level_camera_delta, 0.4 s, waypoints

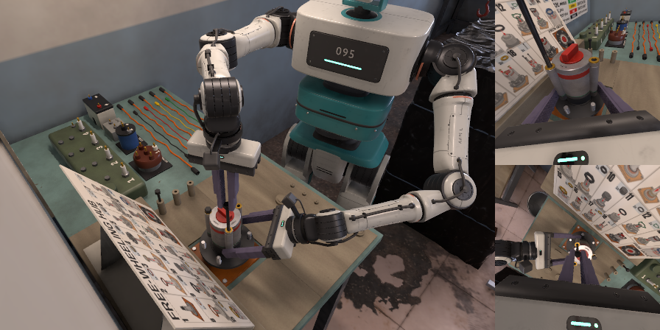R -40 537 459, 0 100 0, -95 0 30, 14. L -28 712 494, -83 50 24, 27 0 96, 95. Base. Camera 1602, 1 68 73, 100 -1 0

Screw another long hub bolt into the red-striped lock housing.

R501547499500500500493 L500500499500499501491 B500500500
